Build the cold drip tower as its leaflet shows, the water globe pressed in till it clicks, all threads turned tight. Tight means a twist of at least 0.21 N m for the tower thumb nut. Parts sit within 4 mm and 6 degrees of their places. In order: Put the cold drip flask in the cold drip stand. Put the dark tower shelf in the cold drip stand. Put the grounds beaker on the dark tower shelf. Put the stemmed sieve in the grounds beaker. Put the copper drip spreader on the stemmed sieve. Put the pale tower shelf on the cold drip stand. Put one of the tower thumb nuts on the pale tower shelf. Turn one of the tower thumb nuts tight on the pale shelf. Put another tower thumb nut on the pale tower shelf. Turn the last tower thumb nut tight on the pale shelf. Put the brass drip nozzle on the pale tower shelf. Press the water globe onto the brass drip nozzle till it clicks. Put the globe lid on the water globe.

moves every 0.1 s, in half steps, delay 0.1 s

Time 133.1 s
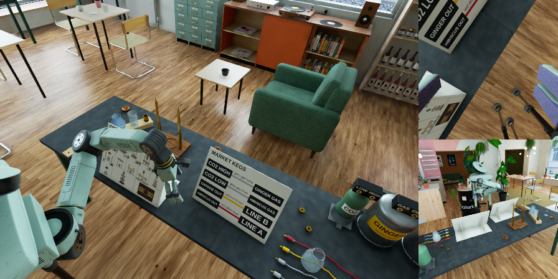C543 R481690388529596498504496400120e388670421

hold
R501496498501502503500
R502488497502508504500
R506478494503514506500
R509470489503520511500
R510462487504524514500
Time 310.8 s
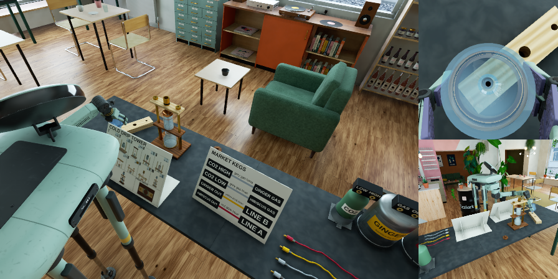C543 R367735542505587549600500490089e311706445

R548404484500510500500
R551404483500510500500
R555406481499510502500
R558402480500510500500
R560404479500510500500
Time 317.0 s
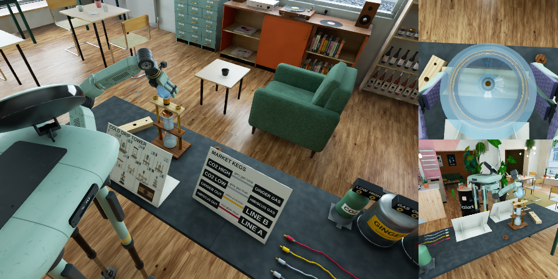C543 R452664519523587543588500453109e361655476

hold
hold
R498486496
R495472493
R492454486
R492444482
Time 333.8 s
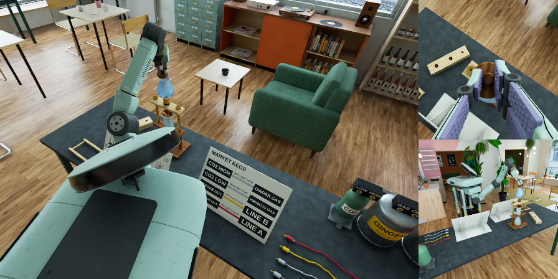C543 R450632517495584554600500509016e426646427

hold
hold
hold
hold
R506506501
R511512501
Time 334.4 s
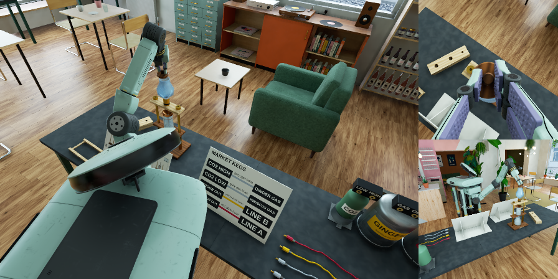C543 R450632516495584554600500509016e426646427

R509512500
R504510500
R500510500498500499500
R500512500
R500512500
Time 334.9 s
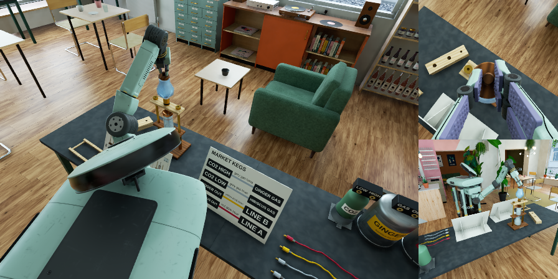C543 R452635517495584554600500509016e424648427

R500510500
R500506500
hold
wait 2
R500500500
R500500500500500500519
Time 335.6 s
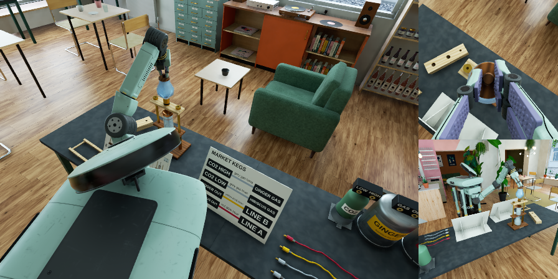C543 R452637517496584554600500509016e423649427

hold
hold
hold
hold
hold
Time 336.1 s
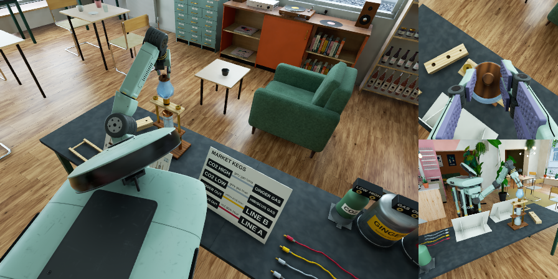C543 R452637517496584554600500509036e423649427

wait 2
R501490489500500500540
R502480476500500500540
R502480455502500501540
R503488437500500500536
R505494418
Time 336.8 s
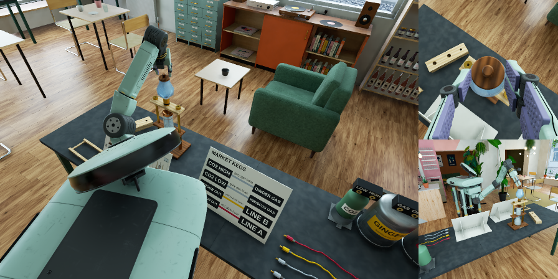C543 R452634510495584555600500509056e420647424

R507494403
R506494404
R505494418e470504476
R504498440e482500483
R504500461e488496484
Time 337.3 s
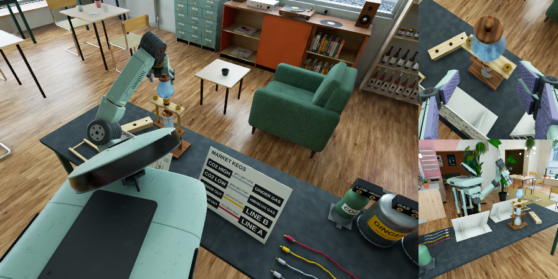C543 R454632488495583555600500509080e410648416

R503500479
hold
hold
R500500500
hold
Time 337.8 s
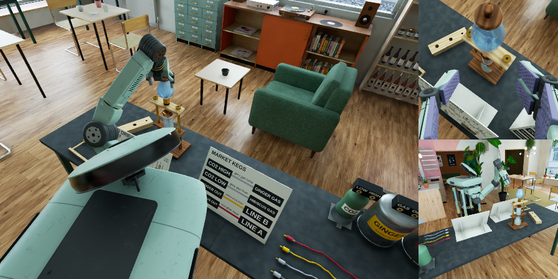C543 R455632484496584554600500509080e409647414

hold
hold
R500500500
hold
hold
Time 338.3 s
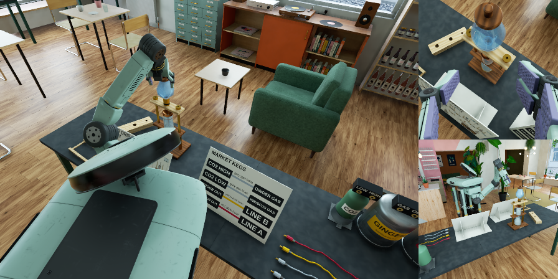C543 R455632484496584554600500509080e409647414

hold
hold
hold
hold
hold
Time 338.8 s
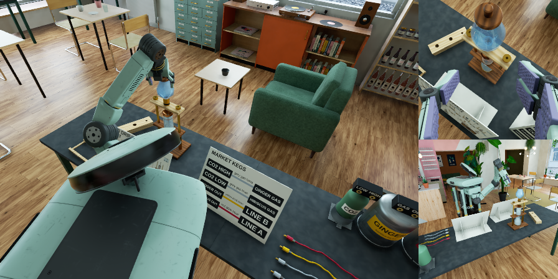C543 R455632484496584554600500509080e409647414

done
